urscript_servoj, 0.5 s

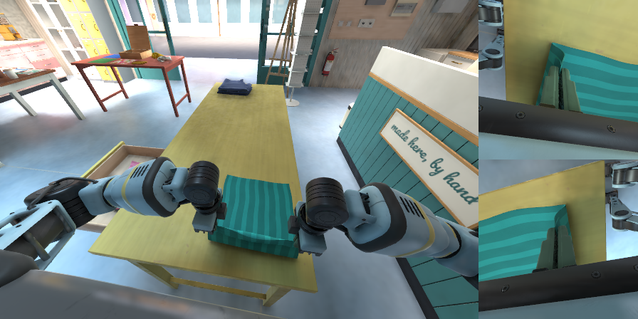R joints 82 36 -75 125 69 -100 -7, 365 -127 890, 0 0 -100, -100 0 0, 2. L joints 82 35 -74 122 69 -100 -8, 376 123 890, 0 0 -100, 100 0 0, 3. Torso joints 450. Base. Head 9 43. Camera 170 12 1369, 72 11 -68, 15 -99 0
servoj([1.4333, 0.6367, -1.3092, 2.1746, 1.2047, -1.7482, -0.1165]) # right
rq_move(249) # right
servoj([1.4358, 0.6159, -1.2991, 2.1338, 1.2040, -1.7518, -0.1429]) # left
rq_move(249) # left
set_torso([0.450])
set_base([0.000, 0.000, 0.0000])
set_head([0.1486, 0.7490])

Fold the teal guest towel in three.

servoj([1.4433, 0.6173, -1.3392, 2.0158, 1.1730, -1.6745, -0.2378]) # right
rq_move(255) # right
servoj([1.4457, 0.5852, -1.3282, 1.9672, 1.1715, -1.6808, -0.2615]) # left
rq_move(245) # left
